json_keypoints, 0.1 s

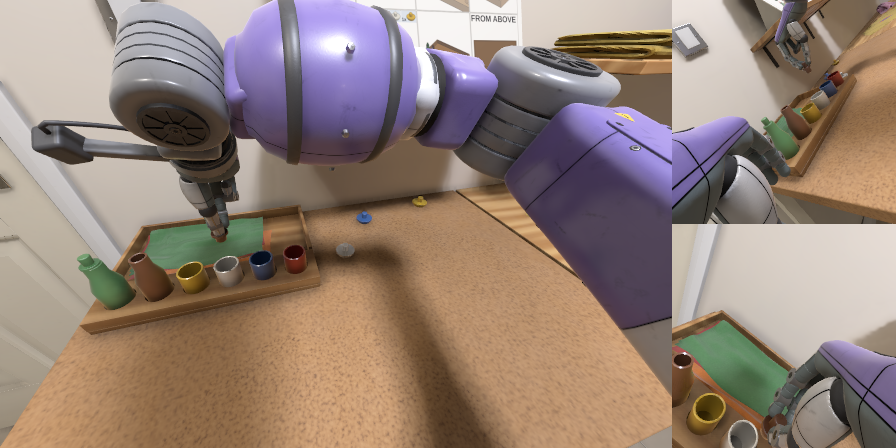R 542 60 161, 3 4 -100, 99 10 4, 5, tips 15 36 124, 24 57 125, 6 54 125, -10 43 55. L 414 389 98, 24 -24 -94, -66 67 -34, 51, tips 15 -14 124, 21 -80 125, 4 -80 125, -13 -81 122. Base. Head -17 36. Camera 214 -26 371, 77 -24 -59, -29 -96 0
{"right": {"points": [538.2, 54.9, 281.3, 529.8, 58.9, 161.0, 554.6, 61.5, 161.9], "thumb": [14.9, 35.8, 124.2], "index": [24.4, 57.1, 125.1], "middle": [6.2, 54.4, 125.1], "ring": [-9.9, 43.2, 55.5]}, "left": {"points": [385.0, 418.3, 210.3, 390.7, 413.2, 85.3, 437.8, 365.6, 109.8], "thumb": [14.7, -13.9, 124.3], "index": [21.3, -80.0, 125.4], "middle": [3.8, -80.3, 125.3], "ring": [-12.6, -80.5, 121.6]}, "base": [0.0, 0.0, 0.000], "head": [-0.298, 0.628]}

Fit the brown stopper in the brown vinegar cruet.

{"right": {"points": [541.9, 99.8, 282.2, 537.1, 104.6, 162.0, 556.9, 107.4, 163.0], "thumb": [15.4, 47.0, 120.8], "index": [22.5, 49.4, 122.3], "middle": [6.0, 50.2, 123.0], "ring": [-9.9, 43.2, 55.4]}, "left": {"points": [385.2, 418.3, 210.1, 391.0, 412.9, 85.2, 438.0, 365.4, 109.7], "thumb": [14.8, -13.9, 124.3], "index": [21.2, -79.4, 125.4], "middle": [3.8, -79.5, 125.3], "ring": [-12.6, -79.9, 121.7]}}
